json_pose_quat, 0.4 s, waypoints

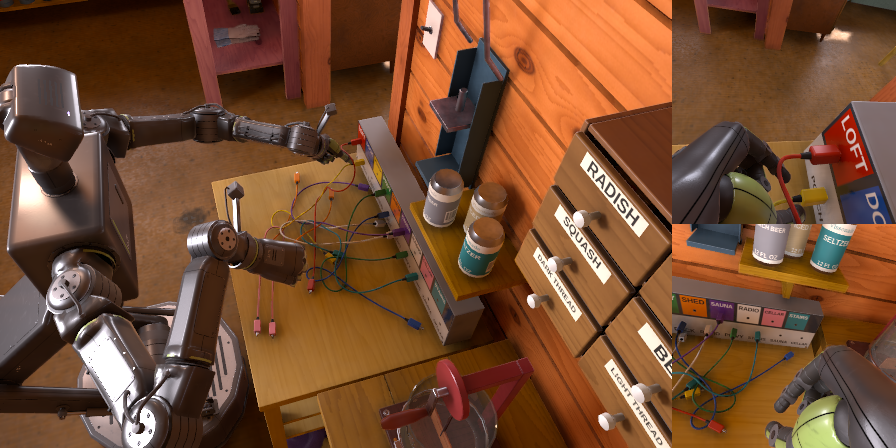R 413 -216 241, 13 35 -93, 94 -35 0, 2, tips 15 34 124, 16 59 125, 7 44 74, -10 40 66, -22 40 59. L 667 204 72, 71 -17 -68, 11 -93 35, 12, tips 15 -27 124, 15 -66 125, 6 -43 74, -10 -40 66, -21 -40 59. Base. Camera 325 -817 1125, 18 60 -78, 96 -28 1
{"right": {"position": [0.413, -0.216, 0.241], "rotation": [0.109, -0.808, -0.559, -0.153], "gripper": 0.002, "thumb": [0.015, 0.034, 0.124], "index": [0.016, 0.059, 0.125], "middle": [0.007, 0.044, 0.074], "ring": [-0.010, 0.040, 0.066], "little": [-0.022, 0.040, 0.059]}, "left": {"position": [0.667, 0.204, 0.072], "rotation": [0.141, 0.909, 0.120, 0.374], "gripper": 0.012, "thumb": [0.015, -0.027, 0.124], "index": [0.015, -0.066, 0.125], "middle": [0.006, -0.043, 0.074], "ring": [-0.010, -0.040, 0.066], "little": [-0.021, -0.040, 0.059]}, "base": [0.000, 0.000, 0.000]}

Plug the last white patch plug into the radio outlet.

{"right": {"position": [0.444, -0.204, 0.216], "rotation": [0.078, -0.879, -0.444, -0.158], "gripper": 0.000, "thumb": [0.018, 0.054, 0.117], "index": [0.020, 0.039, 0.117], "middle": [0.006, 0.044, 0.070], "ring": [-0.010, 0.040, 0.062], "little": [-0.021, 0.039, 0.056]}, "left": {"position": [0.614, 0.207, 0.108], "rotation": [0.156, 0.925, 0.038, 0.343], "index": [0.014, -0.066, 0.125], "little": [-0.022, -0.040, 0.059]}}
